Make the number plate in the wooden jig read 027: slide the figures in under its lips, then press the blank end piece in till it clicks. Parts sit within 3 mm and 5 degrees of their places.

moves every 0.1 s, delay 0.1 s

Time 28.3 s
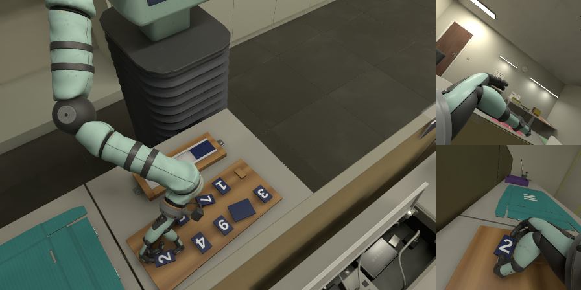C552 R468696314521583448407500463027t514512591i513567591m505537560e418635375 L575577421455497411415530542081t513510603i518411604m503411605e575549531

R499482502500496500500m500500497e489503503
R498479505499490500500i501493499e478502503
R496481509499485500500m500500497e471500504
R496488515500482500500
R495495519500481500500
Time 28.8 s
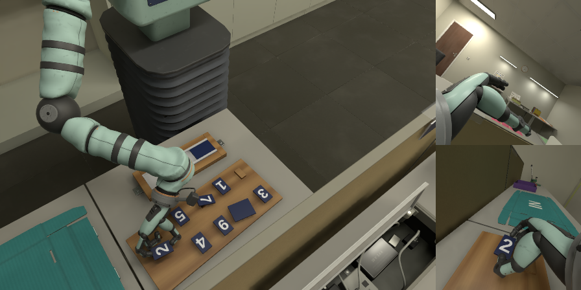C552 R467688317529583452415500448026t514513591i513567591m505537556e409635376 L575577421455497411415530543081t513510603i518411604m503411605e575549531

R495498521500482499500m500500498
R496499521500482499500
R496499520500482500500
R496499520500482500500m500501499
R496499521500481500500
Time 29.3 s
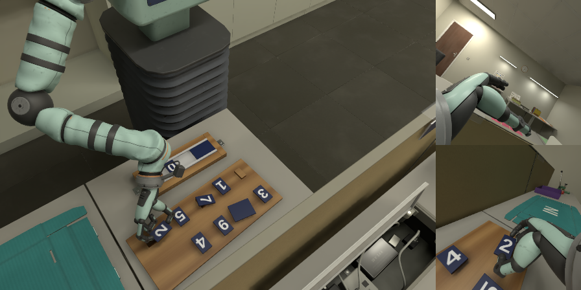C552 R466687329544583465438500421026t514513591i513567591m505537554e393634381 L575577421455497411415530543081t513510603i518411604m503411605e575549531

R495499521500481500500
R495499520500482500500
R496499520500482500500
R496499520500482499500e482482499
R496499520501482499500
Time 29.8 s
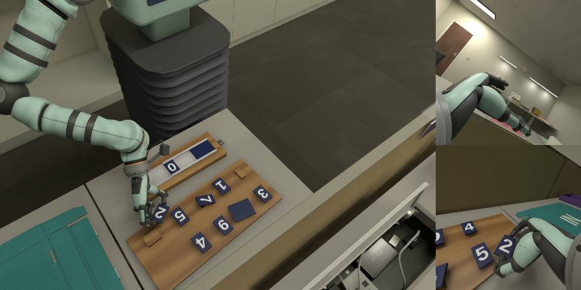C552 R464687341553583482470499405027t514513591i513567591m505538553e380628385 L575577421455497411415530543081t513510603i518411604m503411605e575549531

R496499520501482500500
R496498520500481500500
R496499520500481500500
R497499520500482500500
R497498519500482500500e493483496
